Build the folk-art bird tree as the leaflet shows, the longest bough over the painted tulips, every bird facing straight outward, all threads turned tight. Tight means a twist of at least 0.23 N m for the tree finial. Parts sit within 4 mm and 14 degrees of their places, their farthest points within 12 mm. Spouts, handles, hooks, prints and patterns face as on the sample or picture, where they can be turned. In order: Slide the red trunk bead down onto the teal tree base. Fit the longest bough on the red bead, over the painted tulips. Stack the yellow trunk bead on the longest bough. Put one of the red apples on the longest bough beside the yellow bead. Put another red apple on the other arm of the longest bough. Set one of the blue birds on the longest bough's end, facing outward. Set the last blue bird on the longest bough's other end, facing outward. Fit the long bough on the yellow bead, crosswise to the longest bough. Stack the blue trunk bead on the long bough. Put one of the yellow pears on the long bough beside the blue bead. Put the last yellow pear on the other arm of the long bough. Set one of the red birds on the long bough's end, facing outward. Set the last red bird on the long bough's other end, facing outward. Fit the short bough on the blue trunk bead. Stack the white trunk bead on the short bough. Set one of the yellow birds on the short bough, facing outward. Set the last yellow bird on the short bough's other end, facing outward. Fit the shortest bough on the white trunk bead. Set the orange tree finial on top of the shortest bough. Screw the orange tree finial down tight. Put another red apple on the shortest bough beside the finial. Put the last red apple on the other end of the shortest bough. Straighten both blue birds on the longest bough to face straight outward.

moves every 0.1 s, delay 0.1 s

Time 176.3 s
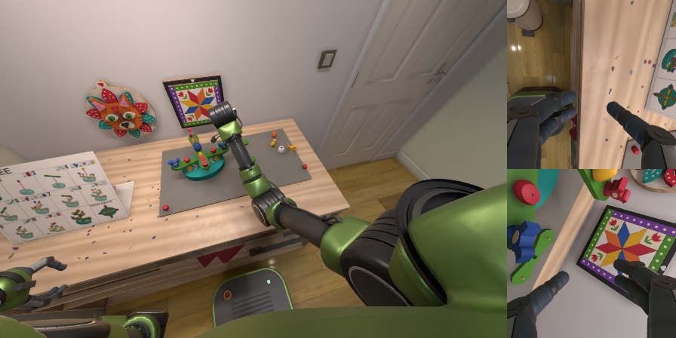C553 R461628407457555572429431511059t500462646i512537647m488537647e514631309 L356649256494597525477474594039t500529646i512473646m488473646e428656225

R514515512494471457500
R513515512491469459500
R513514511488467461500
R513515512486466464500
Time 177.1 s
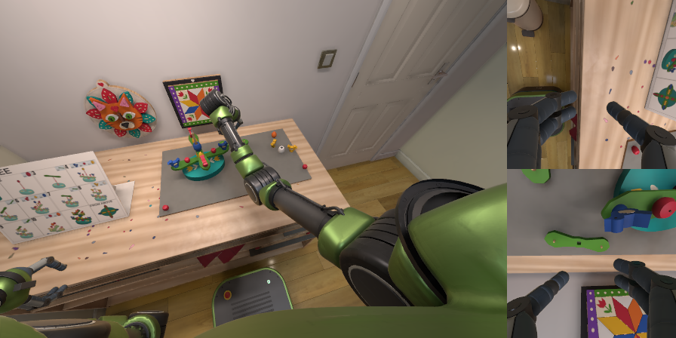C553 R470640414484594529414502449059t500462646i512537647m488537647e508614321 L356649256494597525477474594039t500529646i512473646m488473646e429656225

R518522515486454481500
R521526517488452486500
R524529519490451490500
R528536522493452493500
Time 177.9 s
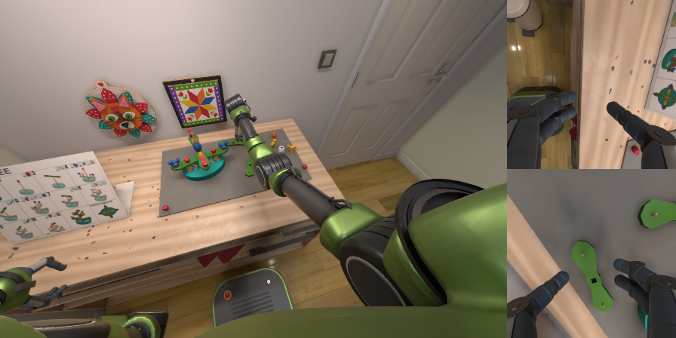C553 R485662427500600500499500400059t500462646i512537647m488537647e519610330 L356649256494597525477474594039t500529646i512473646m488473646e428656225

R507513504
R503506501
hold
hold
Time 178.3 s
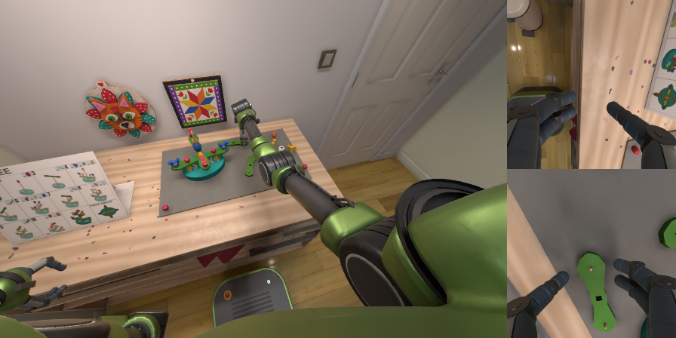C553 R486665428501600500501500400059t500462646i512537647m488537647e520610331 L356649256494597525477474594039t500529646i512473646m488473646e428656225

hold
R500503499500499501500
R500508499501499501500
R500513499
R501516499
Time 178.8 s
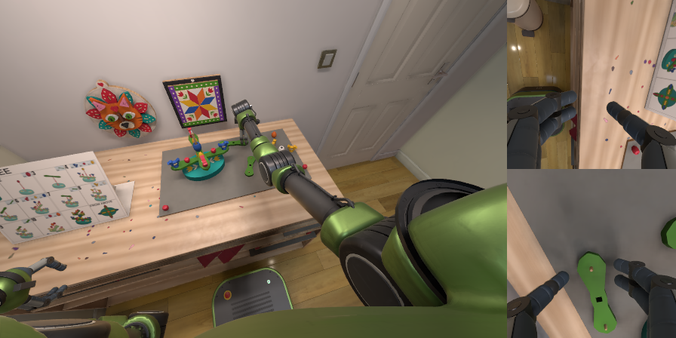C553 R486667428500600500502500400059t500462646i512537647m488537647e520610330 L356649256494597525477474594039t500529646i512473646m488473646e428656225

R501516498
R501513498t500504500i500495500m500496500
R501508498t500505500m500495500
Rt500505500i500494500m500495500
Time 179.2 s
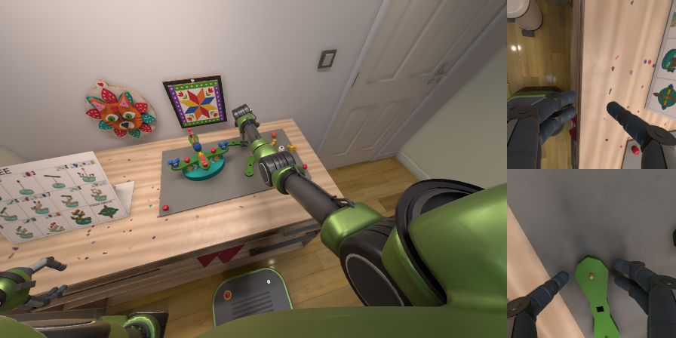C553 R486672428500600500502500400053t500464646i512534647m488535647e520610330 L356649256494597525477474594039t500529646i512473646m488473646e428656225

Rt500505500i500494500m500495500
Rt500505500i500494500m500495500
Rt500506500i500494500m500495500
Rt500506500i500494500m500495500
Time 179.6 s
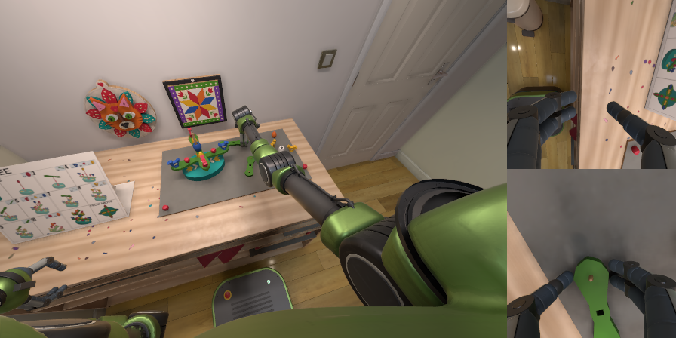C553 R486673428500600501502501400043t500469646i512529647m488530647e520610330 L356649256494597525477474594039t500529646i512473646m488473646e428656225

Rt500501500i500494500m500499500
Ri500497499
Rt500508498i500494498m500494499
Rt500516495i500490496m500489497
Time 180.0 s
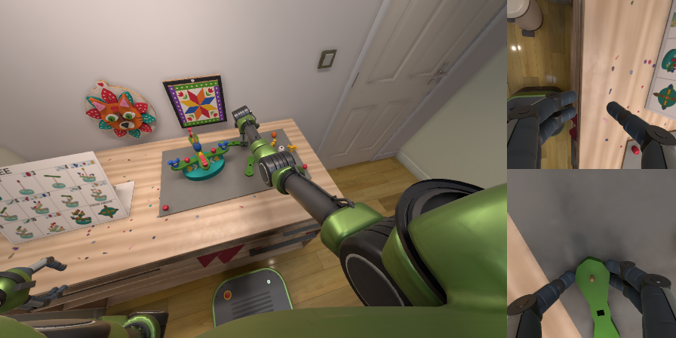C553 R486672428500600500502500400040t500470646i512526647m488529647e520610330 L356649256494597525477474594039t500529646i512473646m488473646e428656225

Ri500491497
hold
Rt500512497i500490498
Rm500489497
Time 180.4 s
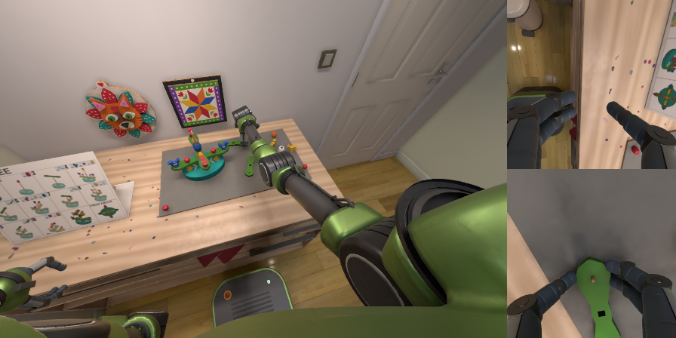C553 R486673428500600500502500400037t500473645i512525647m488529647e520610330 L356649256494597525477474594039t500529646i512473646m488473646e428656225

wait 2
R501496499
R501491499
R501480499
R500467497
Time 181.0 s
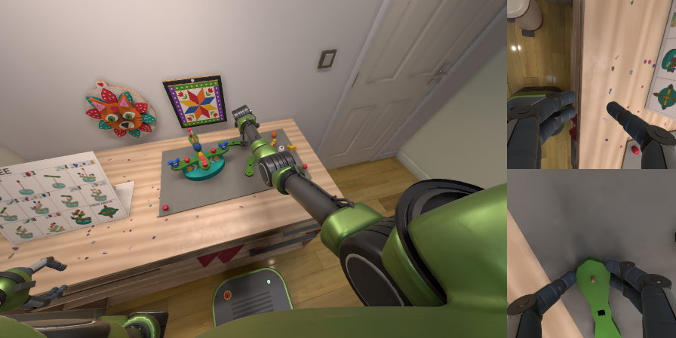C553 R486669428500600501502501400037t500473645i512525647m488529647e520610330 L356649256494597525477474594039t500529646i512473646m488473646e428656225

R494449492
R488433486
R482422479t500513496m500488497
R479418475t500515496i500488497m500487497
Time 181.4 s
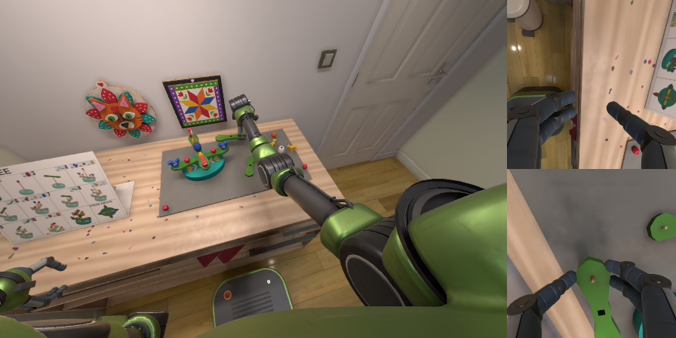C553 R482648424499600501502501400037t500473645i512525647m488529647e518611329 L356649256494597525477474594039t500529646i512473646m488473646e428656225

R477418473499499500500t500517495i500487496m500485496
R476418473499497500500i500486496
R475419472499492500500
R472421469499487500500
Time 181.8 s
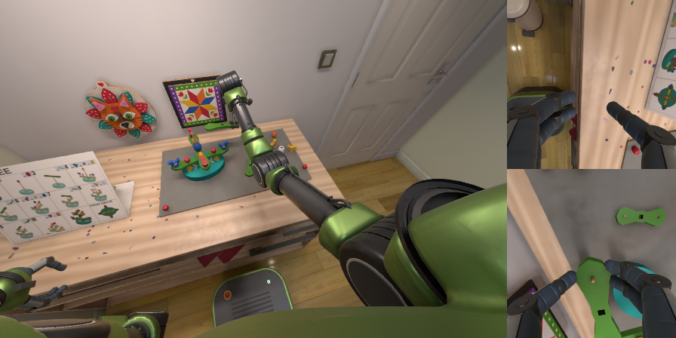C553 R475625416500600501505501400037t500473645i512525647m488529647e512607329 L356649256494597525477474594039t500529646i512473646m488473646e428656225

R466429463499481500500
R459441455499479500500
R453462449499480500500
R452481447499483500500
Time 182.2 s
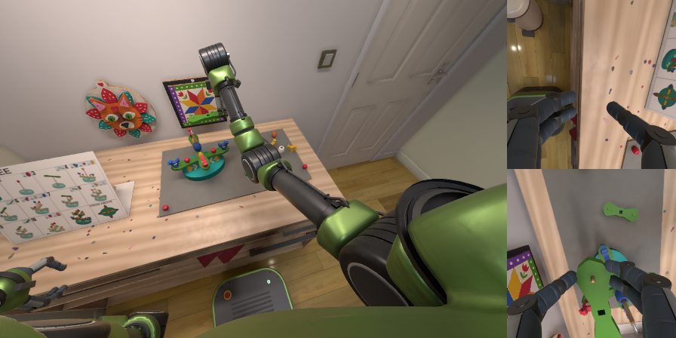C553 R460604401500600500529500404037t500473645i512525647m488529647e504601328 L356649256494597525477474594039t500529646i512473646m488473646e428656225

R460497456499488500500
R471506468
R485508481
R493507490
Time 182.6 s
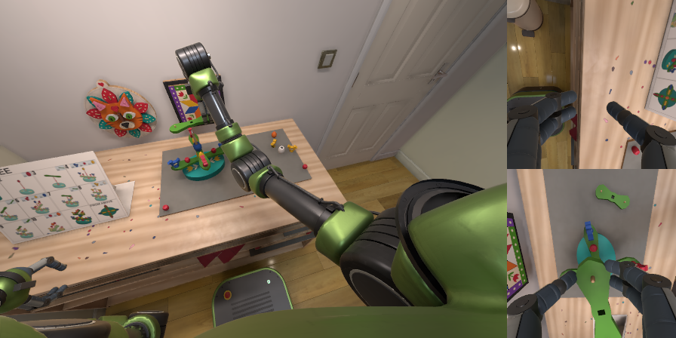C553 R451606391500600500536500407037t500473645i512525647m488529647e499604322 L356649256494597525477474594039t500529646i512473646m488473646e429656225

R499505496499500500500
hold
R501500499
hold
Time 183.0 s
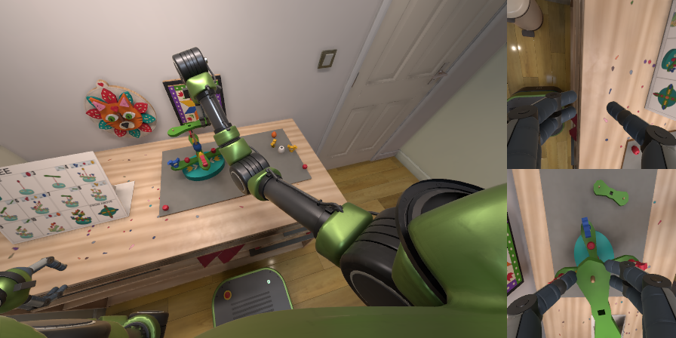C553 R450607390500600499536499407037t500473645i512525647m488529647e499604321 L356649256494597525477474594039t500529646i512473646m488473646e429656225

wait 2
R502502499500500502500
R502505500499500504500
R502508500
R502510500
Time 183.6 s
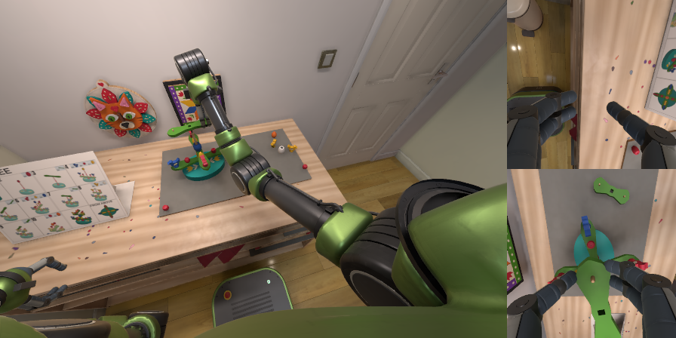C553 R450608390498600498536499407037t500473645i512525647m488529647e500606321 L356649256494597525477474594039t500529646i512473646m488473646e429656225

R502511499
R502512499
R502513499
R502514499
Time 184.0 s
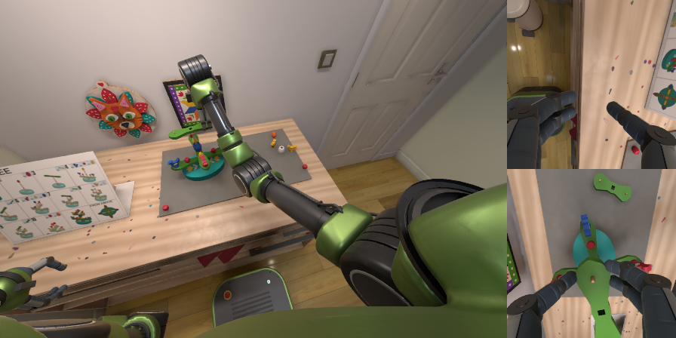C553 R450613390497600498536499407037t500473645i512525647m488529647e501608320 L356649256494597525477474594039t500529646i512473646m488473646e429656225

R502516499
R502519499
R501526499
R501533499
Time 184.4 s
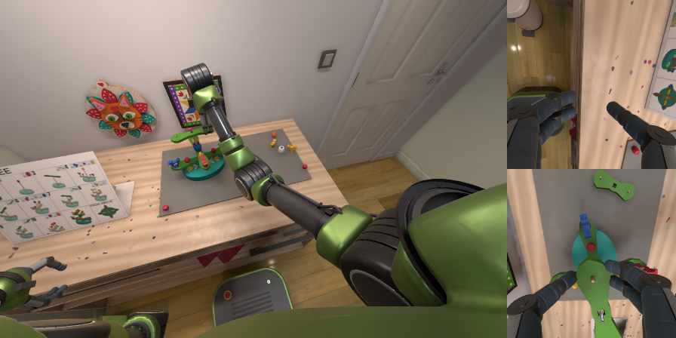C553 R450618390497600498536499407037t500473645i512525647m488529646e502612319 L356649256494597525477474594039t500529646i512473646m488473646e429656225

R501533499
R501527499
R501516499
hold
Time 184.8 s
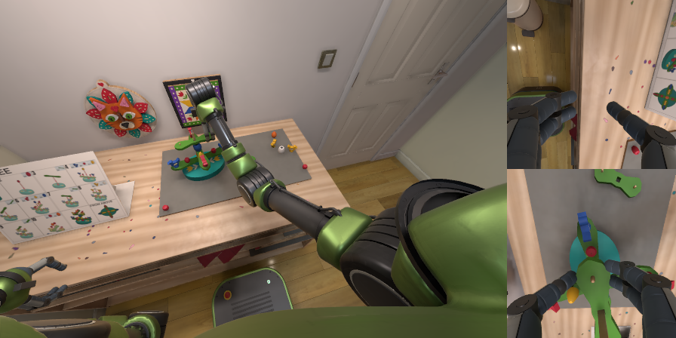C553 R450628390497600498536499407037t500473645i512525647m488529646e504616316 L356649256494597525477474594039t500529646i512473646m488473646e429656225

hold
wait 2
Rt500509498i500493498m500492498
R502498500t500499500i500499500m500499500
Rt500498500i500501500m500502500
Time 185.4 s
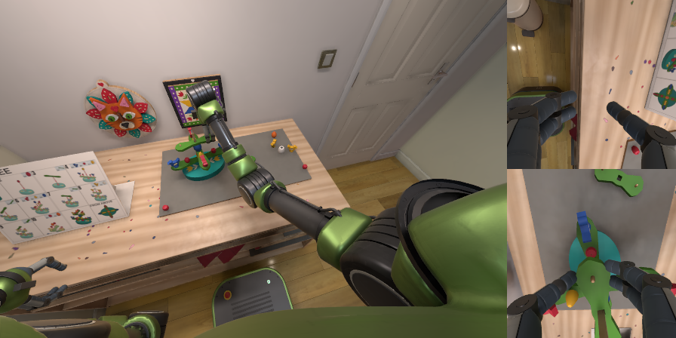C553 R450629390497600498536499407037t500473645i512525647m488529647e504617316 L356649256494597525477474594039t500529646i512473646m488473646e429656225

R502497500t500498500i500503500m500503500
R501497499t500497500i500504500m500504500
Rt500493500i500510500m500507500
R501497499t500492500i500510500
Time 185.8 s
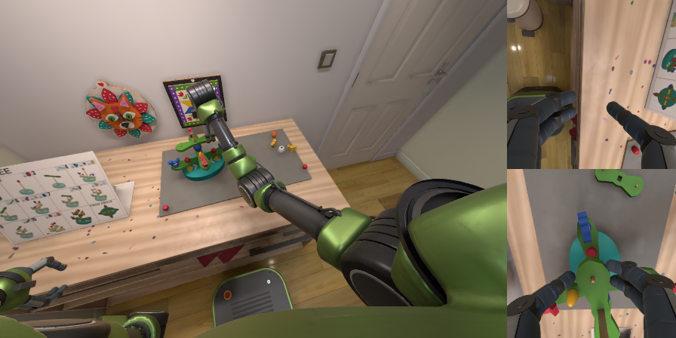C553 R450628390497600498536499407044t500469645i512528647m488532647e504616316 L356649256494597525477474594039t500529646i512473646m488473646e429656225

R502496499
R502488499t500496500
R506482500
R524484504501501501500
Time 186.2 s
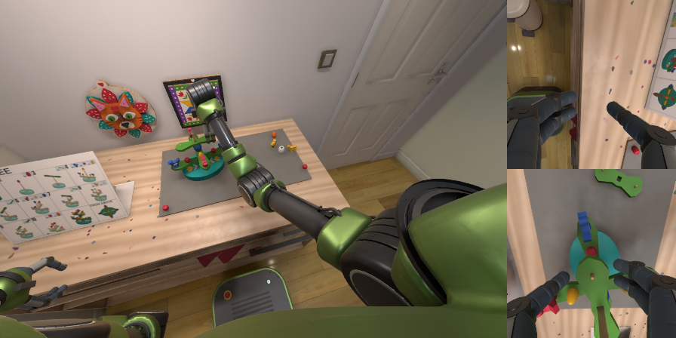C553 R450625390497600498536499407058t500462645i512537647m488537647e503615317 L356649256494597525477474594039t500529646i512473646m488473646e429656225

R546494509501504502500
R567510513501508503500
R578522515501513505500t500504500i500496500m500496500
R582529516501518507500t500505500i500495500m500495500
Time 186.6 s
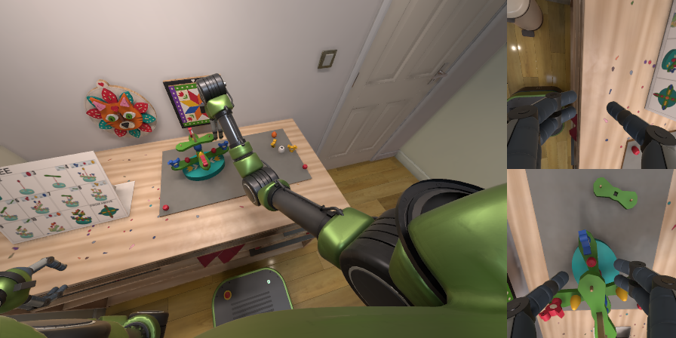C553 R468626394494600499529501404058t500462645i512537647m488537647e513622318 L356649256494597525477474594039t500529646i512473646m488473646e429656225

R582532516501522508500i500495500m500495500
R582533516500525509500t500501500i500499500m500499500
R582533515499526510500t500506499i500496499m500496499
R582533515499526511500t500503500i500498500m500498500
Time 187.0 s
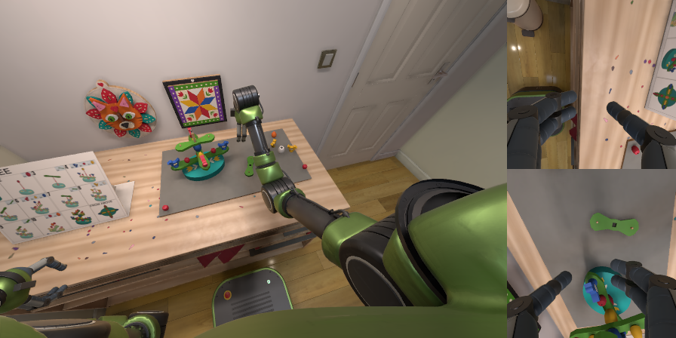C553 R490636399485599502507503400050t500466645i512533647m488533647e528632315 L356649256494597525477474594039t500529646i512473646m488473646e428656225

R583533516498525511500t500505499i500495499m500495499
R583534516498523510500t500499500i500500501m500500501
R581534516498520509500
R573533514499516507500t500498501i500501500m500501500
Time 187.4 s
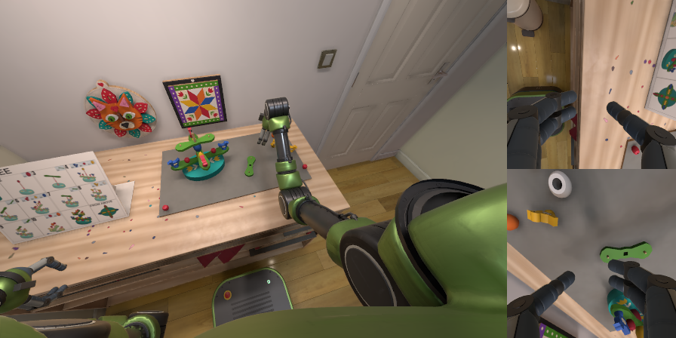C553 R516647405474596505479500402044t500469645i512530647m488530647e542638312 L356649256494597525477474594039t500529646i512473646m488473646e428656225

R563531512499511504500
R546525508499506502500
R530520505
R515513502500501500500
